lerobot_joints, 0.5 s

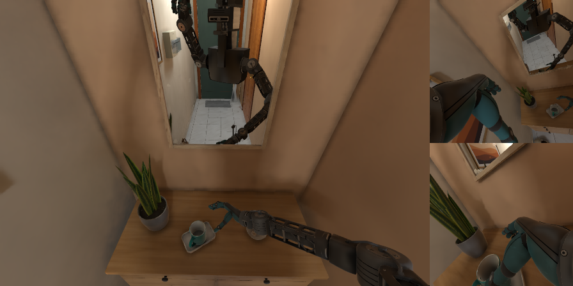R joints 31 49 -60 75 -15 9 140, 618 -232 163, 24 83 -50, 96 -27 2, 96, tips 15 -12 123, 21 106 124, 3 106 125, -13 107 122. L joints 151 10 -92 47 -74 108 -141, 455 72 951, -1 0 -100, -100 0 1, 96, tips 15 12 123, 21 -106 124, 4 -106 125, -13 -107 122. Torso joints 514. Base. Camera 237 -40 914, 71 -37 -59, -46 -89 0
{"right_j1.pos": 31.3, "right_j2.pos": 48.5, "right_j3.pos": -60.4, "right_j4.pos": 74.9, "right_j5.pos": -15.2, "right_j6.pos": 9.1, "right_j7.pos": 139.9, "right_grip.pos": 100, "right_thumb_x.pos": 15.4, "right_thumb_y.pos": -12.0, "right_thumb_z.pos": 122.7, "right_index_x.pos": 20.6, "right_index_y.pos": 105.9, "right_index_z.pos": 124.1, "right_middle_x.pos": 3.5, "right_middle_y.pos": 105.8, "right_middle_z.pos": 125.3, "right_ring_x.pos": -13.0, "right_ring_y.pos": 106.7, "right_ring_z.pos": 121.6, "left_j1.pos": 150.6, "left_j2.pos": 10.1, "left_j3.pos": -91.7, "left_j4.pos": 47.4, "left_j5.pos": -73.8, "left_j6.pos": 107.8, "left_j7.pos": -140.6, "left_grip.pos": 100, "left_thumb_x.pos": 15.1, "left_thumb_y.pos": 12.0, "left_thumb_z.pos": 123.1, "left_index_x.pos": 21.1, "left_index_y.pos": -105.6, "left_index_z.pos": 124.2, "left_middle_x.pos": 4.0, "left_middle_y.pos": -106.2, "left_middle_z.pos": 125.3, "left_ring_x.pos": -12.5, "left_ring_y.pos": -106.9, "left_ring_z.pos": 121.5, "t1.pos": 513.8, "forward.pos": 0.0, "left.pos": 0.0, "turn_left.pos": 0.0}

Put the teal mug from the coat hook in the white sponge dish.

{"right_j1.pos": 35.2, "right_j2.pos": 54.7, "right_j3.pos": -64.6, "right_j4.pos": 81.6, "right_j5.pos": -13.6, "right_j6.pos": 7.1, "right_j7.pos": 143.4, "right_grip.pos": 100, "right_thumb_x.pos": 15.4, "right_thumb_y.pos": -12.2, "right_thumb_z.pos": 122.7, "right_index_x.pos": 20.5, "right_index_y.pos": 105.8, "right_index_z.pos": 124.1, "right_middle_x.pos": 3.5, "right_middle_y.pos": 106.0, "right_middle_z.pos": 125.2, "right_ring_x.pos": -13.0, "right_ring_y.pos": 106.8, "right_ring_z.pos": 121.6, "left_j1.pos": 150.7, "left_j2.pos": 10.1, "left_j3.pos": -91.7, "left_j4.pos": 47.3, "left_j5.pos": -73.9, "left_j6.pos": 107.9, "left_j7.pos": -140.7, "left_grip.pos": 100, "left_thumb_x.pos": 15.1, "left_thumb_y.pos": 12.0, "left_thumb_z.pos": 123.1, "left_index_x.pos": 21.1, "left_index_y.pos": -105.6, "left_index_z.pos": 124.2, "left_middle_x.pos": 4.0, "left_middle_y.pos": -106.2, "left_middle_z.pos": 125.3, "left_ring_x.pos": -12.5, "left_ring_y.pos": -106.9, "left_ring_z.pos": 121.5, "t1.pos": 513.8, "forward.pos": 0.0, "left.pos": 0.0, "turn_left.pos": 0.0}
